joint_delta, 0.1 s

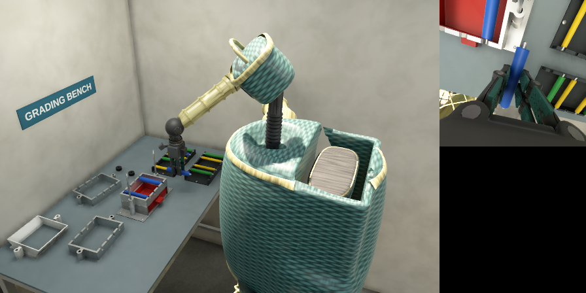R joints 126 59 34 120 95 61 48, 613 -352 124, 0 0 -100, 5 -100 0, 21. Torso joints 698. Base. Camera -201 869 1084, 38 -78 -50, -90 -43 -1

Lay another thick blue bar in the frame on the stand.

R472441531489520481539495 B500500500
